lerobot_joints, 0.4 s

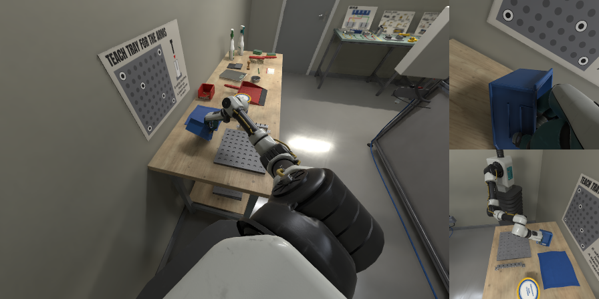R joints 25 40 79 71 -70 -34, 545 -399 977, 10 23 -97, 87 45 20, 0, tips 16 42 124, 20 55 125, 4 50 125, -12 46 121, -28 49 110. Torso joints 444. Base. Head -43 50. Camera 48 -58 1542, 47 -43 -77, -68 -74 0
{"j1.pos": 24.8, "j2.pos": 39.6, "j3.pos": 78.9, "j4.pos": 71.1, "j5.pos": -70.1, "j6.pos": -33.7, "grip.pos": 0, "thumb_x.pos": 16.4, "thumb_y.pos": 41.8, "thumb_z.pos": 123.6, "index_x.pos": 19.9, "index_y.pos": 55.1, "index_z.pos": 125.5, "middle_x.pos": 3.6, "middle_y.pos": 50.4, "middle_z.pos": 124.9, "ring_x.pos": -12.0, "ring_y.pos": 46.4, "ring_z.pos": 121.3, "little_x.pos": -27.7, "little_y.pos": 49.2, "little_z.pos": 109.6, "t1.pos": 444.2, "forward.pos": 0.0, "left.pos": 0.0, "turn_left.pos": 0.0, "pan.pos": -42.6, "tilt.pos": 50.1}

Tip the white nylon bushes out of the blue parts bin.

{"j1.pos": 34.5, "j2.pos": 39.2, "j3.pos": 56.6, "j4.pos": 87.7, "j5.pos": -77.6, "j6.pos": -50.0, "grip.pos": 0, "thumb_x.pos": 16.6, "thumb_y.pos": 72.8, "thumb_z.pos": 106.6, "index_x.pos": 19.6, "index_y.pos": 33.0, "index_z.pos": 114.4, "middle_x.pos": 4.4, "middle_y.pos": 40.5, "middle_z.pos": 119.9, "ring_x.pos": -11.7, "ring_y.pos": 43.3, "ring_z.pos": 119.6, "little_x.pos": -27.6, "little_y.pos": 49.1, "little_z.pos": 109.6, "t1.pos": 444.2, "forward.pos": 0.0, "left.pos": 0.1, "turn_left.pos": 0.0, "pan.pos": -42.6, "tilt.pos": 50.1}
